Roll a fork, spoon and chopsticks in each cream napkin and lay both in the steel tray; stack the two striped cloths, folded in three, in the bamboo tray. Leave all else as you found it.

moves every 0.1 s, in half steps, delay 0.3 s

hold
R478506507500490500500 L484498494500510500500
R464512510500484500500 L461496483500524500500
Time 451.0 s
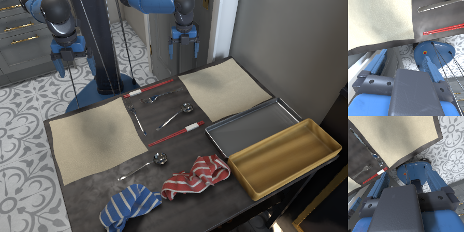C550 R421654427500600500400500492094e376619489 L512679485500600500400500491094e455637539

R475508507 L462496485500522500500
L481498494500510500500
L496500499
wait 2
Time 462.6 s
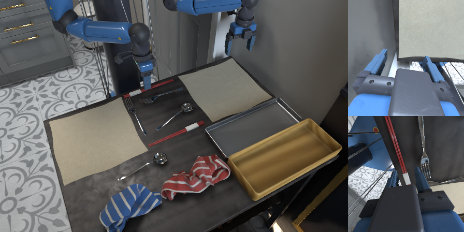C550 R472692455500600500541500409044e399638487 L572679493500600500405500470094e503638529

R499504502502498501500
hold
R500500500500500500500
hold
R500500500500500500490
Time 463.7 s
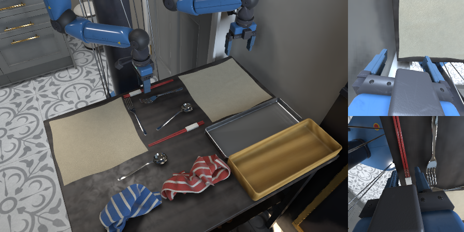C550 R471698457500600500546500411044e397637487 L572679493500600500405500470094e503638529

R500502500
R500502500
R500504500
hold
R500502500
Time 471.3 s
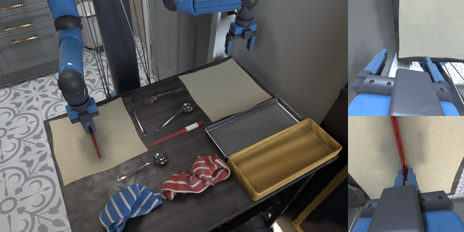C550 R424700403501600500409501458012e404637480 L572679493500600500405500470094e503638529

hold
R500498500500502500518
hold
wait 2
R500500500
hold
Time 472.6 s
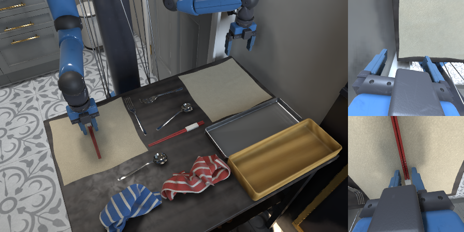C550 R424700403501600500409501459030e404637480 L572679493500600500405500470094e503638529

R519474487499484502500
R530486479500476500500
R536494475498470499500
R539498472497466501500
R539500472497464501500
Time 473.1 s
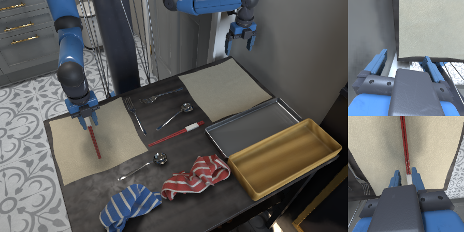C550 R428690400500600499413500450030e404637478 L572679493500600500405500470094e503638529

R539500472497464501503
R539500472497466501500
R542500471497466501500
R541500473498466499500
R539500472498464499500
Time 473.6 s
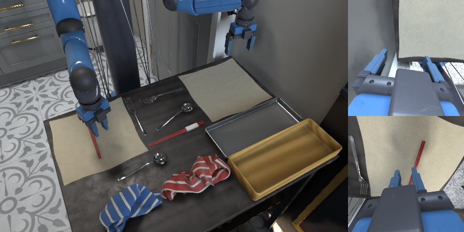C550 R439690393500600497434498425030e408636469 L572679493500600500405500470094e503638529

R539500472497464501500
R539500472497466501500
R539500472497466501500
R541500473497466501500
R541498473497466501500
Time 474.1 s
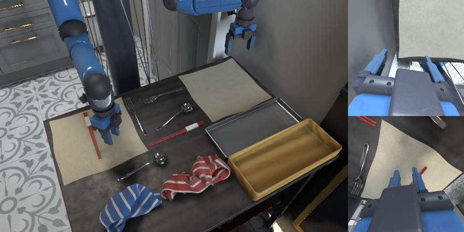C550 R450690385500600496462496407033e414633460 L572679493500600500405500470094e503638529

R540498470498466499500
R539500472498464499500
R539500472497464501503
R541500473497466501500
R541498473497466501500
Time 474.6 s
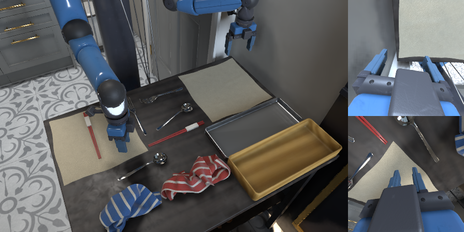C550 R461690377501600494495494400033e421629451 L572679493500600500405500470094e503638529

R541498473497466501500
R539500472497466501500
R536502475498468499500
R532504478498472499500
R524512482498482499500
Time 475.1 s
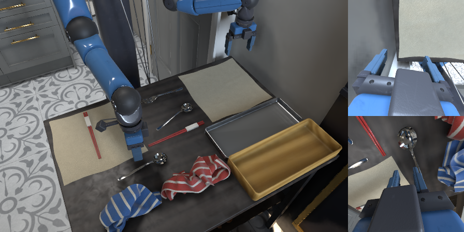C550 R472690369502600493528492404036e429622442 L572679493500600500405500470094e503638529

R514520489500490500500
R504524495
R502524496
R502526496
R502522496
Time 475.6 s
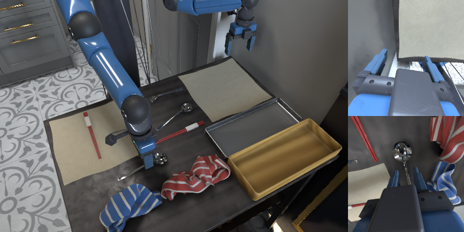C550 R479694365504600493545492411036e435614434 L572679493500600500405500470094e503638529

R500514500
R498506499
hold
R500500500
hold
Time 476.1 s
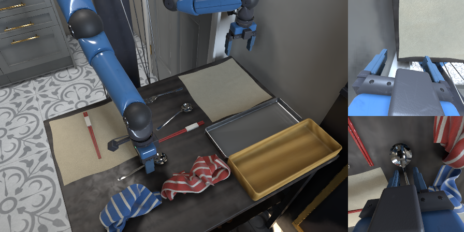C550 R479700364504600493545492411036e437610431 L572679493500600500405500470094e503638529

hold
R500500500500500500497
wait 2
R500498500500500500497
R500498500500500500497
hold
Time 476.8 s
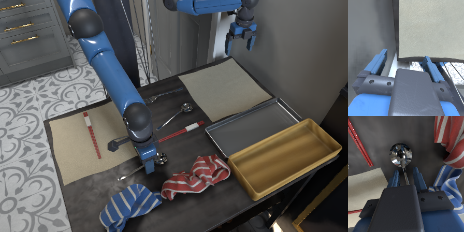C550 R479700364504600492545492411036e437610430 L572679493500600500405500470094e503638529

R500500500500500500497
hold
R500500500498500499497
hold
R499500502500500500497
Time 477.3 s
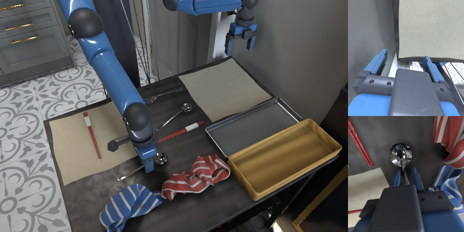C550 R479700364504600493545492411027e437610430 L572679493500600500405500470094e503638529

hold
R500498500500500500497
hold
R500500500500500500497
hold
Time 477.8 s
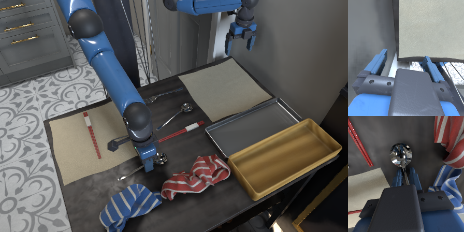C550 R479700364504600492545491411018e437611431 L572679493500600500405500470094e503638529

R500500500500500500497
hold
R500498500500500500497
hold
R499500502500500500497
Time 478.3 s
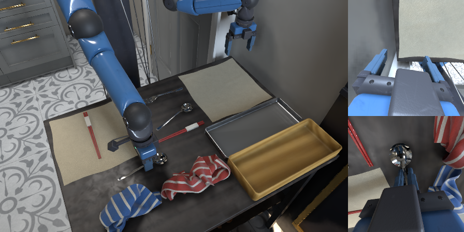C550 R479700364504600492545491411012e437610431 L572679493500600500405500470094e503638529

hold
hold
hold
R496480503
R495462506500500500506
R491456509500502500500
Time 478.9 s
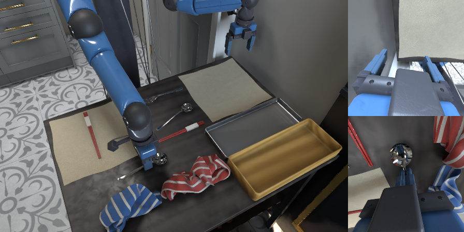C550 R479700364504600492545491411006e437611431 L572679493500600500405500470094e503638529

R487460514500506500500
R481474518500516500500
R473486520500524500500
R467494524502530501500
R465498528502534501500
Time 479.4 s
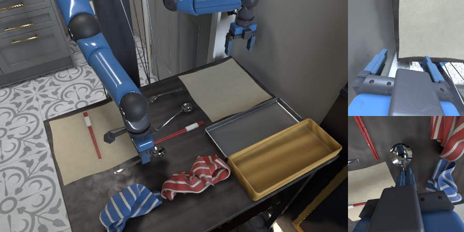C550 R477691366504600492543491410006e433617437 L572679493500600500405500470094e503638529

R465500528500534500500
R465500528500534500500
R464500530500534500500
R463500527500534500500
R463500527500534500500
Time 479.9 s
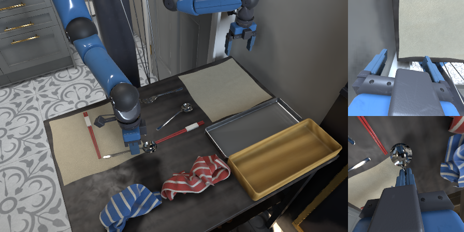C550 R469689373501600491516491402006e426625446 L572679493500600500405500470094e503638529

R463500527499534502500
R464500530501534503500
R465500528500532500500
R465500528500532500500
R465500528500534500500
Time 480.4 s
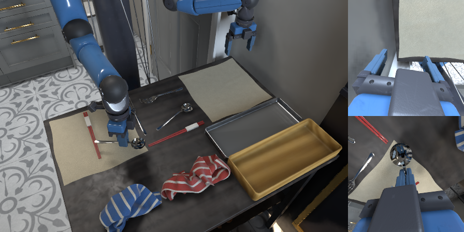C550 R459690380498600491484491402006e420631455 L572679493500600500405500470094e503638529

R463498527500534500500
R462500529500534500500
R464500530500534500500
R465500528500534500500
R463498527500534500500
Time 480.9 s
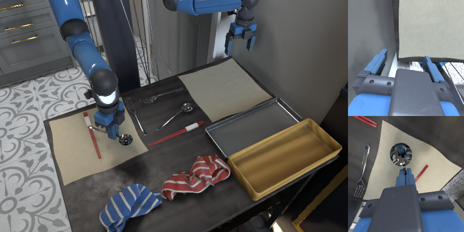C550 R449689388495600492454491412006e414634463 L572679493500600500405500470094e503638529

R465500528502534501500
R464500530502534501500
R465500528500532500500
R468502527500530500500
R471504524500528500500
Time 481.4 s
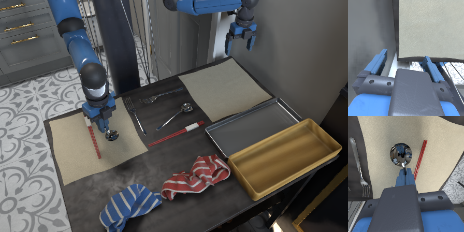C550 R439689396493600494427491432006e409636472 L572679493500600500405500470094e503638529

R479512517500518500500
R489520510500510500500
R496524505
R497524501
R497524501
